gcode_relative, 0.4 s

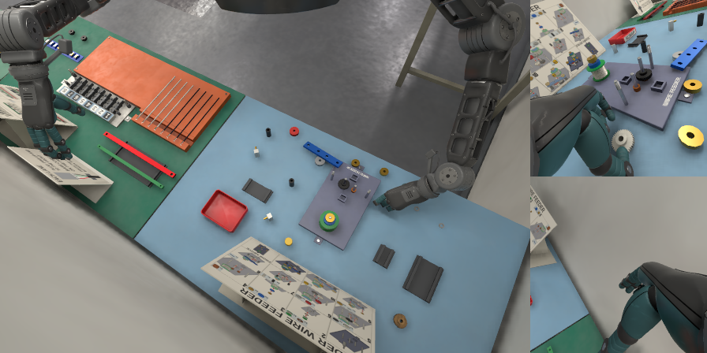R 405 -467 411, 0 0 -100, 100 0 0, 96, tips 15 -12 123, 21 106 124, 4 106 125, -13 107 122. L 405 343 19, -18 -9 -98, -43 90 0, 29, tips 16 -17 107, 16 -78 108, 6 -43 74, -10 -40 66. Base. Camera 751 64 974, -40 -12 -91, -6 99 -10

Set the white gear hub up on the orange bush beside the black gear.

T2 G91 G1 X0.0 Y0.8 Z-3.1 A0.0 B0.0 C0.0 S29.0
